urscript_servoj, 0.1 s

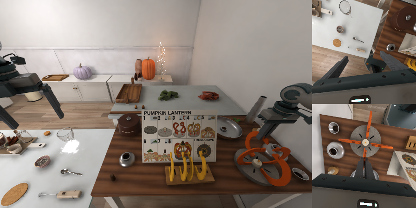R joints 97 71 -96 98 -88 90 -157, 559 -507 171, 0 0 -100, -9 100 0, 5. L joints 136 78 -108 117 111 -110 70, 419 472 352, 0 0 -100, 48 -88 0, 128. Torso joints 742. Base. Camera 142 7 636, 82 6 -56, 8 -100 0
servoj([1.7012, 1.2349, -1.6762, 1.7177, -1.5289, 1.5779, -2.7465]) # right
rq_move(244) # right
servoj([2.3756, 1.3657, -1.8829, 2.0395, 1.9330, -1.9207, 1.2133]) # left
rq_move(0) # left
set_torso([0.742])
set_base([0.000, 0.000, 0.0000])

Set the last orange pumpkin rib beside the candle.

servoj([1.6962, 1.2344, -1.6776, 1.7196, -1.5312, 1.5719, -2.7441]) # right
rq_move(254) # right
set_base([0.000, 0.000, 0.0004])
